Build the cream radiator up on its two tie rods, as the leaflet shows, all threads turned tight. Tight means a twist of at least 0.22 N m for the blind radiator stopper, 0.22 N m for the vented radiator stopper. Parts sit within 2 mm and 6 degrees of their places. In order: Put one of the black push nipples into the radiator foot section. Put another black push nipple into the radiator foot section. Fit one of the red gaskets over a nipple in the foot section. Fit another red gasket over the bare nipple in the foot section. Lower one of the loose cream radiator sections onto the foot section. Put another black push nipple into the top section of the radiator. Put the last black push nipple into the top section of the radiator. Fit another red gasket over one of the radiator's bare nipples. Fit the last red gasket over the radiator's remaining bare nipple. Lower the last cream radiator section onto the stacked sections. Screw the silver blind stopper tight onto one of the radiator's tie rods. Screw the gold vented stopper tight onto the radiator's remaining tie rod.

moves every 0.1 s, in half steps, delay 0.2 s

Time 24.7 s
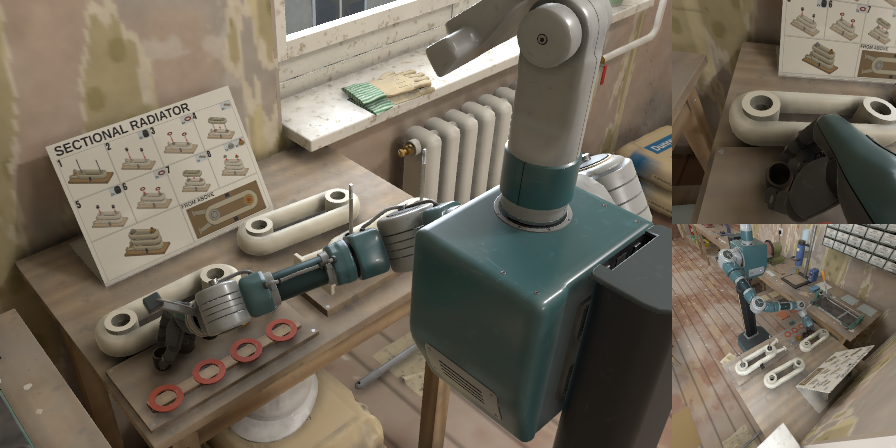C536 R420730471455588486469500595018t515522625i515567626m506544574r490540566l478539560e528675479

R502496498t501516496i502485496m500500497r500500497l501500497
R502484498m500500497r500500497l501500497e497488510
R504466502t501515497m500500497
R513444509m500500497r500500497l500500498
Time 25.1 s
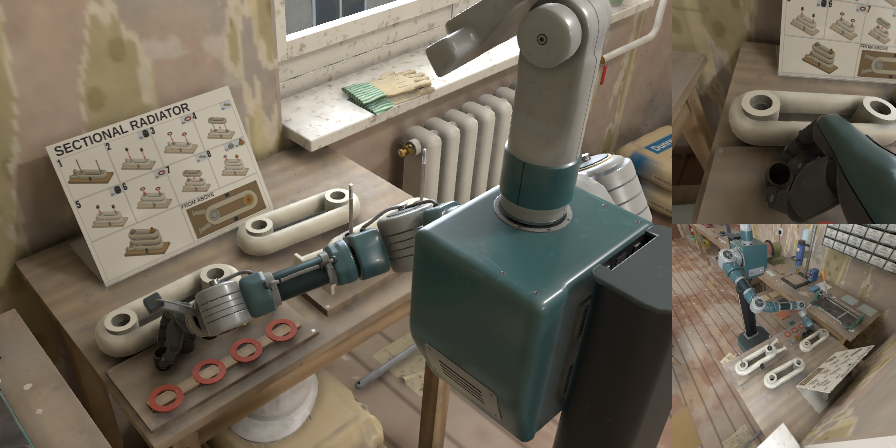C536 R420730471455588486469500595016t515523624i515566625m506544571r490540563l479539556e529675479

R529432518500502500500
R550430536500504500500m500500497r500501497l500501498e540476553
R565436547500506500500e556476560
R574440555500506500500m500500497e564478559
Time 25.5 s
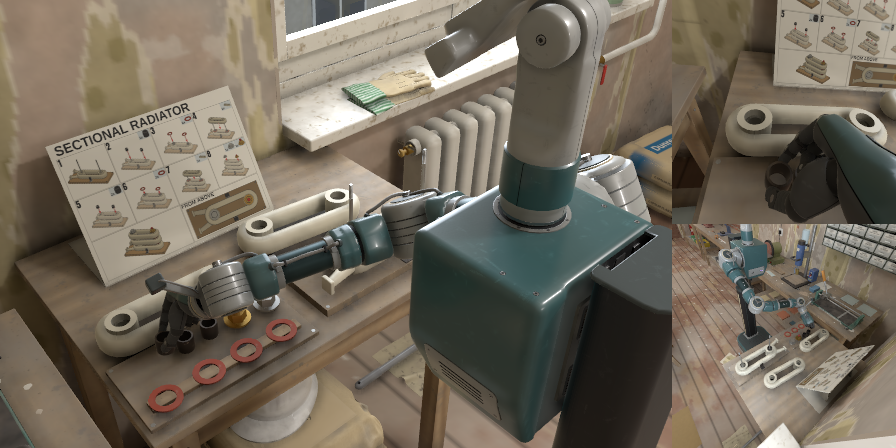C536 R423720473455588486470500595017t515523624i515566625m507544567r490540559l479539554e531671484

R576444556500506500500r500501499l500501499e568480553
R576444556500506500500e569478549
R574444553500508500500e569474545
R574444553500508500500m500501499r499501499l500501499e569472541
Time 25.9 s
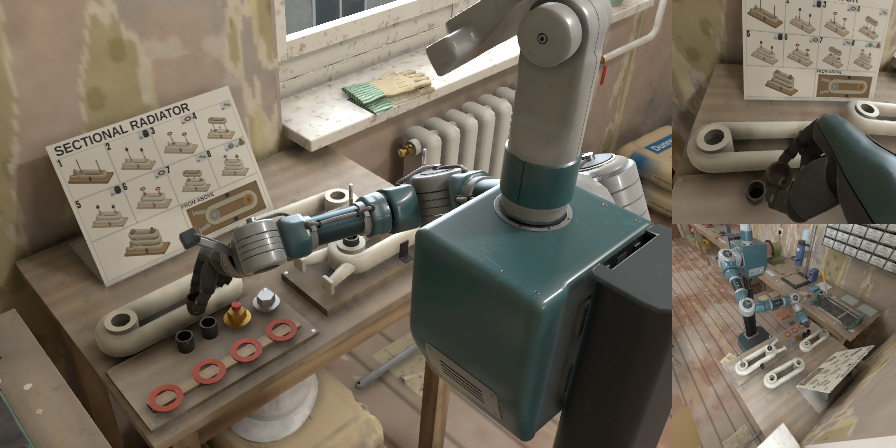C536 R438707485454588488474500597017t515523624i515566625m507544564r490541558l479540552e544667497

R574446553500506498500e572470537
R574446555500506498500e574470533
R574444555500506500500r500502499e574468527
R574444553500506500500e576466524
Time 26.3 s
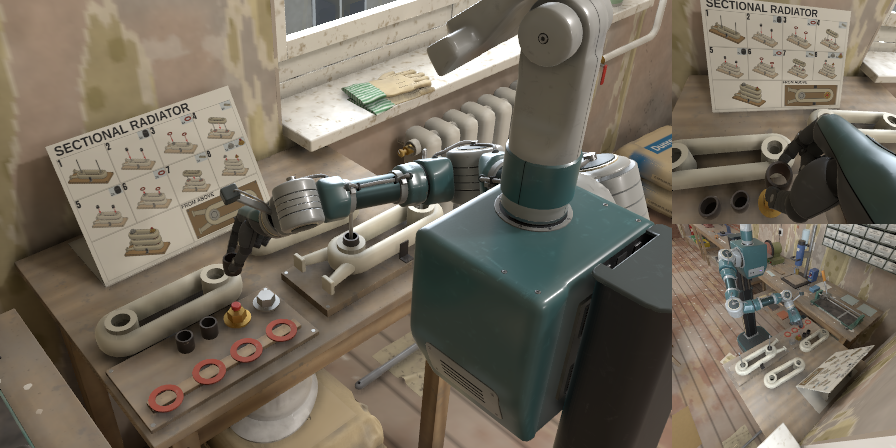C536 R454696497454588490479500598017t515523624i515566625m507545563r490542556l478542551e559661506

R574446553500506500500e577466520
R576452556500508500500e579468514
R578456558500508500500e582470508
R580462558500506500500e586468502
